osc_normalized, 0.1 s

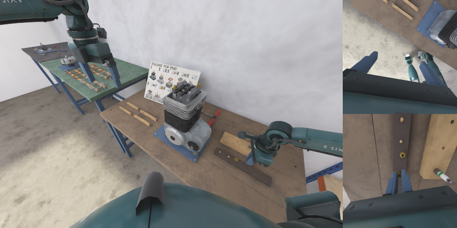R 301 -393 70, 1 0 -100, 87 -48 1, 11. L 525 183 386, 0 0 -100, -46 -89 0, 110. Base. Head -7 43. Camera 111 -11 580, 73 -9 -68, -13 -99 0

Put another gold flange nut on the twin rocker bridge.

[0.037, 0.058, 0.164, 0.003, -0.003, 0.214, 0.89, 0.000, 0.000, 0.000, 0.000, 0.000, 0.000, -1.00, 0.000, 0.000, 0.000, 0.000, 0.000]
